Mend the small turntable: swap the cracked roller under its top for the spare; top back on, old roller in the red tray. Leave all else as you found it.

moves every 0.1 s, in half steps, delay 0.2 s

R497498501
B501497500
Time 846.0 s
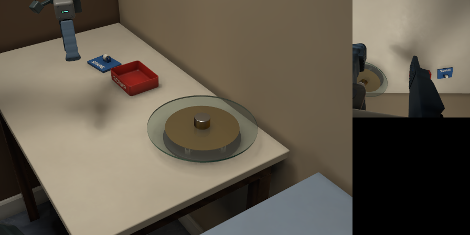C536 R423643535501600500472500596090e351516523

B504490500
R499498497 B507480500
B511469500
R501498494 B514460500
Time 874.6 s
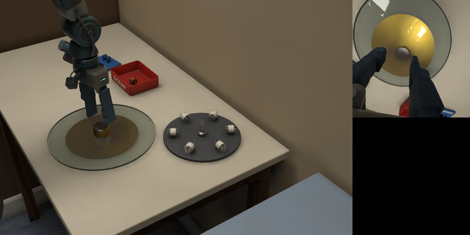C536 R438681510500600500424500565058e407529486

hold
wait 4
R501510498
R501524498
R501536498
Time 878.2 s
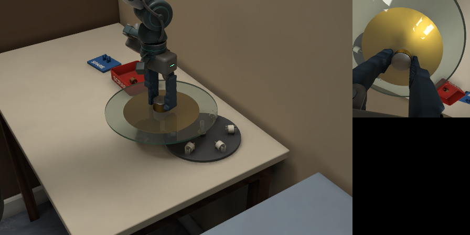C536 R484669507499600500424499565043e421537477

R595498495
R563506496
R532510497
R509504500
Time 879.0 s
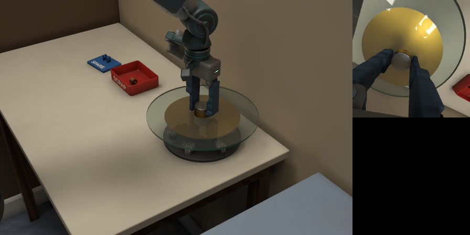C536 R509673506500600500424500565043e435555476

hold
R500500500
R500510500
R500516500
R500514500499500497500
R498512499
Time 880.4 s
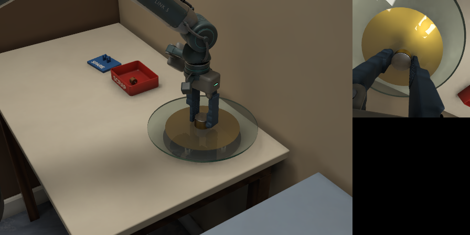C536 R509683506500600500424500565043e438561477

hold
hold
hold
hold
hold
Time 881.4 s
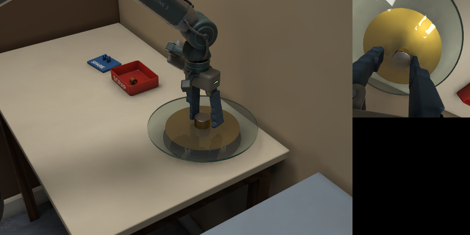C536 R509680506500600500424500565062e437560477

R471402487
R467418485
R473442487
R482468492
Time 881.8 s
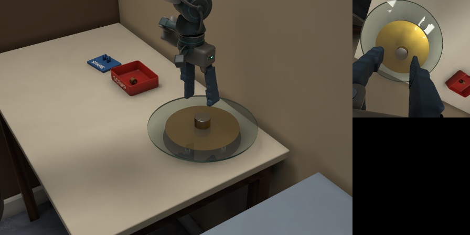C536 R504661505500600500424500565062e431547475

hold
hold
hold
hold
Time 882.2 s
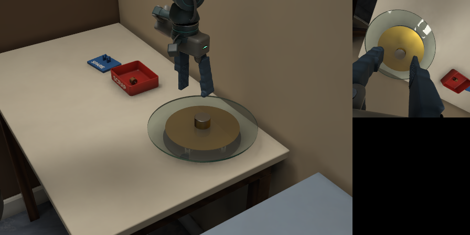C536 R502656504500600500424500565062e426541473

hold
hold
hold
hold
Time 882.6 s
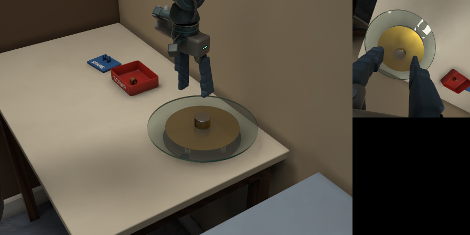C536 R502656504500600500424500565062e426541473

hold
hold
hold
hold
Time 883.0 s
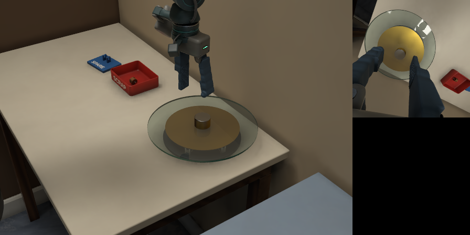C536 R502656504500600500424500565062e426541473

done
